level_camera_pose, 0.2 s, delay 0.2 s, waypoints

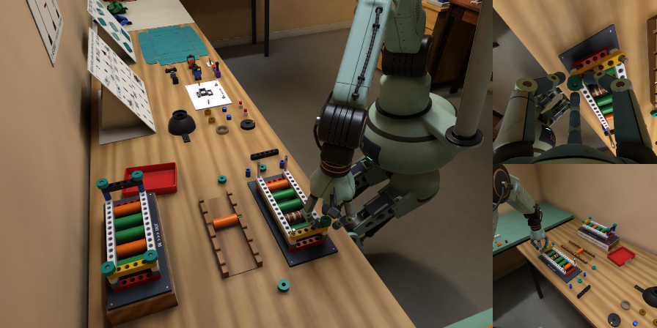R 164 603 532, 0 100 0, -77 0 64, 34, tips 0 -25 147, 22 12 146, -22 13 147. Base. Camera 683, -2 64 77, 100 3 0
R541651383500600500423500564034t500500500i500500500m500500500 B500500500

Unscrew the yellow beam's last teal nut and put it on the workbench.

R541651383500600500504500600035m501500500
